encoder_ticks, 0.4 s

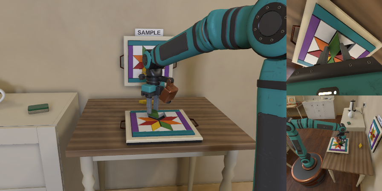R joints 0 3 106 0 70 154, 672 5 65, 0 1 -100, 44 -90 -1, 37. Base. Camera -121 414 424, 86 -39 -31, -41 -91 1
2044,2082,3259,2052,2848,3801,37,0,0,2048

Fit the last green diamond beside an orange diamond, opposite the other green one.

2040,2085,3265,2044,2843,3802,27,0,0,2048
